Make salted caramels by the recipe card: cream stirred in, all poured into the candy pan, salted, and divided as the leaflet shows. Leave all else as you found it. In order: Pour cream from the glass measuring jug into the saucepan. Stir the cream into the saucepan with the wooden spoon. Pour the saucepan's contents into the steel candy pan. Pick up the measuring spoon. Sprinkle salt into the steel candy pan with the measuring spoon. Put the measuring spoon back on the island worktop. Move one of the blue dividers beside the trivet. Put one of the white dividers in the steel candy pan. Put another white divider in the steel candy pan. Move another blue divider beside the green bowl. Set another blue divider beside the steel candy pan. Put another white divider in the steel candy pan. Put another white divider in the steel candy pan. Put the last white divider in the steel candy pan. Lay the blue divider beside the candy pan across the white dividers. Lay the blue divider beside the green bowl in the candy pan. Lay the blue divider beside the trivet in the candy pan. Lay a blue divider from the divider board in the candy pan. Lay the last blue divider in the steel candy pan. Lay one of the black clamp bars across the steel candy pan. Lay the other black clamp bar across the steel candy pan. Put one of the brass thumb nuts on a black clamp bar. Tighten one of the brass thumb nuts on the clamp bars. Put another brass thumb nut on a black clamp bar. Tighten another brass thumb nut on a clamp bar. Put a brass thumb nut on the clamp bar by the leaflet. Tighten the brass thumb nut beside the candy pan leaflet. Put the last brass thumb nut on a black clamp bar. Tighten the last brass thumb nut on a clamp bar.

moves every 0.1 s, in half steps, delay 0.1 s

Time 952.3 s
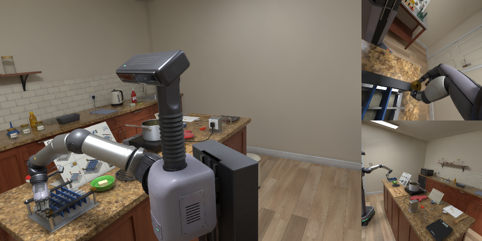C515 R355640468500600500541500409012t513521605i513555606m505537562r492534555e404567460

Rt501513496i502487495m500500497r500500498
Rt501518494i503482493
Ri503483494m500500497r500500497
Rt501517495i503483494m500500497
R502498498500506500500r500500498
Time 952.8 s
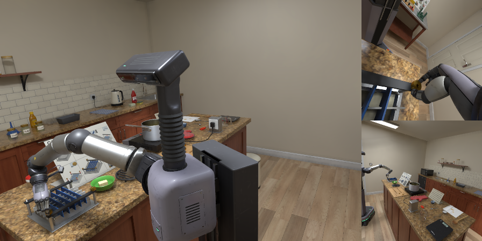C515 R355640468500600500541500409009t513523604i513554605m505537559r492534553e404567460

R502498498500532500500m500500497r500500498
R502498498500564500500t501514496i502485495r500500498
R502498498500584500500t501509498i501491498m500500498r500500498
R502498498500592500500m500500498r500500498e534440506
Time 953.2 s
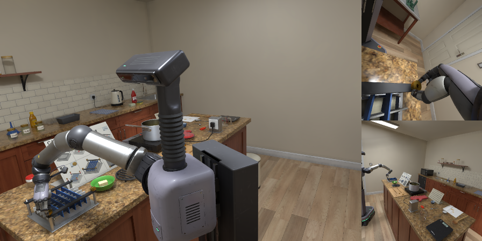C515 R355640468500600500518500402010t512523604i513553605m505537555r492534550e406564461

R502498498500594500500t502508498i501493498m500500498r500501498
R502498498500594500500m500501498
R502498500500594500500t503510497i501491497r500501499
R502498498500594500500t503512497i501490497r500501499
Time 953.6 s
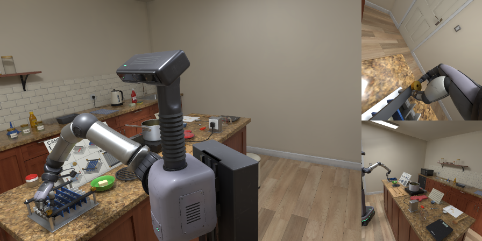C515 R355640468500600500461500408011t512522604i513553605m505537553r492535548e411553460

R502498498502594500500t503514496i502488496e533454477
R502498498502594500500t503516496i502486496
R502496498500594500500t504518495i503485495
R502496498500594500500i502484494
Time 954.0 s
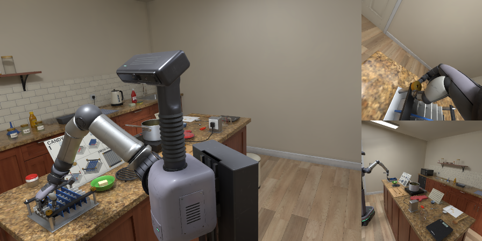C515 R355640468500600500416500446010t511523604i513553605m505538553r492536547e417545456

R500498498500594500500
R500498496502592500500
R502498496502592500500
R502498496502592500500
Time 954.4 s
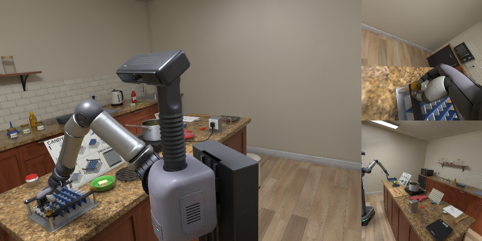C515 R355640468500600500400500502010t512523604i513553605m505538553r492536547e421540449

R500498496500594500500
R500498496500594502500
R500498496502594502500
R500498496502592500500
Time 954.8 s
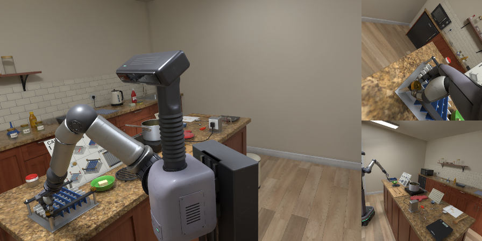C515 R355640468500600500418500558010t512523604i513553605m505538553r492536547e420541435

R500498496500592500500
R500498496500594500500e479526486
R500498496500594500500
R498498498502594500500
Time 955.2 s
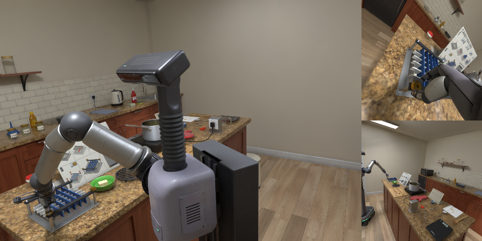C515 R356640468500600500464500593010t512523604i513553605m505538553r492536547e418545428

R498498498500592500500
R498498496500588500500
R498498498500560500500
hold
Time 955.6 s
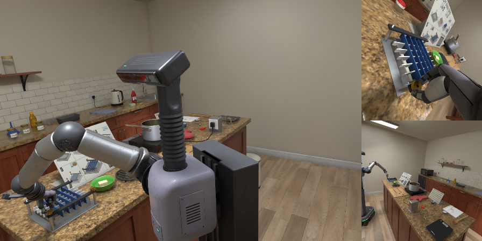C515 R356640468500600500520500598010t512524604i513554605m505538553r492536547e412552427

R500496498
Rt505517494i503483494
R498498498500500500500
hold
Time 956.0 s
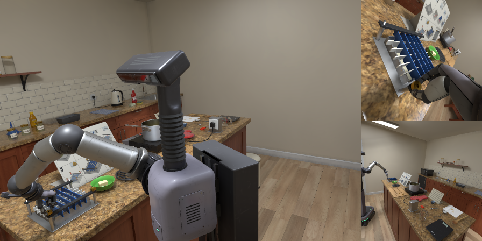C515 R356640468501600500526500596009t512524604i513554605m505538553r492536547e411554427

hold
Rt503513496i502487496
Rt501504499i501495499
Rt500499500i500501500
Rt500498500i500502500
Rt500497500i500502500
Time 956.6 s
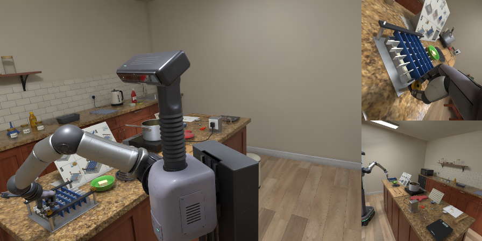C515 R356640468501600500527500596011t512523604i513556605m505538553r492536547e410554428

Rt500496500i500503500
Rt500494501i500506500m500499504r500499504
Rm500500505
Rm500500505r500499505
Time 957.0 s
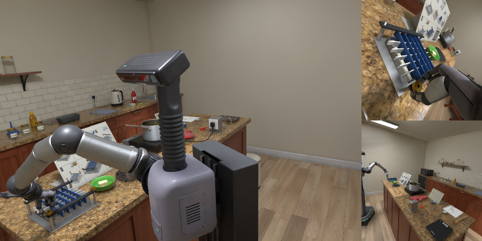C515 R355640468501600500527500596017t512519604i512560606m505537554r492535548e410554428

Rm500500505r500499504
Rm500499504r500499504
Rm500499503
R504496498500492502500m500500502
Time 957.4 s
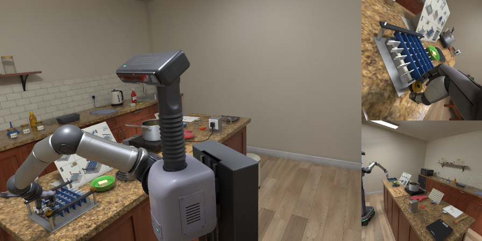C515 R355640468501600500527500596022t512516605i512563606m505537560r492534554e410554428

R502496500500458502500e518474500
R502496500500418500500
R502498500502390500500
R504498498502380500500
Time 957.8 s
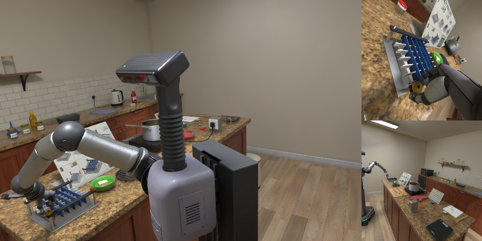C515 R355640468500600500504500600022t512516605i512563606m505537562r492534555e413551427

R504498496500376500500
R502498496498376500500
R502498498498378500500
R502498498500378500500e508478573
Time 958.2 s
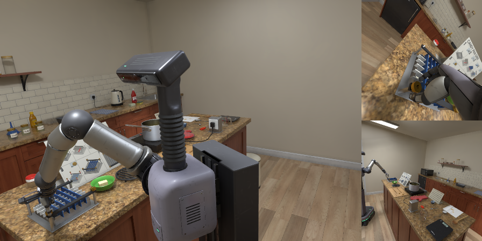C515 R355640468501600501434500575022t512516605i512563606m505537562r492534555e419543430

R502498496500378502500
R500498496498378502500e509492626
R500498496498378502500
R500498498498378500500
